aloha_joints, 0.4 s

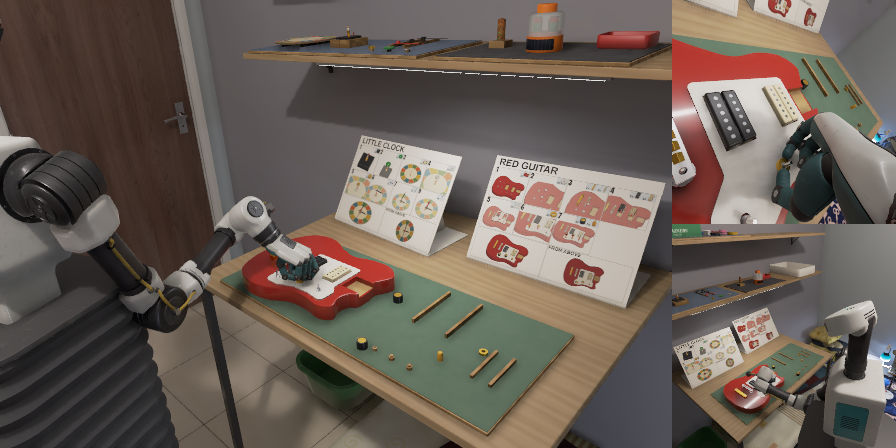R joints 20 -2 90 -38 -95 69, 487 -299 835, 0 0 -100, 25 -97 0, 6, tips 15 32 107, 18 60 109, 6 45 63, -10 43 56, -22 42 51. Torso joints 348. Base. Camera -480 -915 1504, 81 42 -41, 43 -90 -8
[0.343, -0.043, 1.562, -0.657, -1.658, 1.203, 0.06, 0.015, 0.032, 0.107, 0.018, 0.060, 0.109, 0.006, 0.045, 0.063, -0.010, 0.043, 0.056, -0.022, 0.042, 0.051, 0.348, 0.000, 0.000, 0.000]

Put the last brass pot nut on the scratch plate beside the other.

[0.343, -0.043, 1.562, -0.657, -1.660, 1.204, 0.14, 0.016, 0.027, 0.107, 0.018, 0.067, 0.108, 0.007, 0.043, 0.072, -0.010, 0.041, 0.062, -0.021, 0.038, 0.056, 0.348, 0.000, 0.000, 0.000]
